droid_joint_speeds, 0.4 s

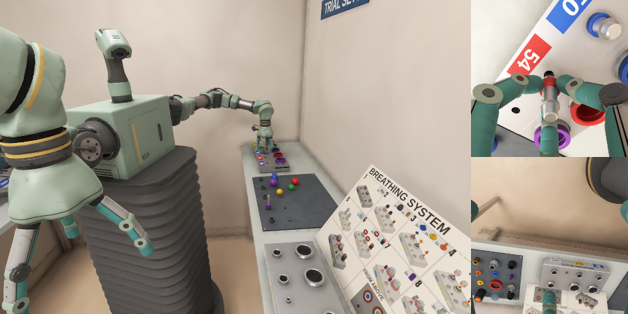R joints 4 121 3 110 -91 105 76, 330 -462 337, 0 0 -100, 0 100 0, 142, tips 0 -82 147, 71 41 147, -71 41 147. L joints 70 88 -83 85 -117 92 59, 354 625 71, 0 0 -100, 1 100 0, 16, tips 0 17 146, 14 -8 146, -14 -8 147. Torso joints 365. Base. Camera 617 -632 583, -31 87 -39, 95 31 -5

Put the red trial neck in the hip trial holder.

[0.00, 0.00, 0.00, 0.00, 0.00, 0.00, 0.00, 0.00, 0.000, 0.000, 0.000, 0.000, 0.000, 0.000, 0.000, 0.000, 0.000, -0.02, -0.01, -0.01, -0.01, 0.02, -0.04, 0.01, 0.99, 0.000, 0.000, 0.000, 0.000, 0.000, 0.000, 0.000, 0.000, 0.000, 0.000, 0.000, 0.000, 0.000]
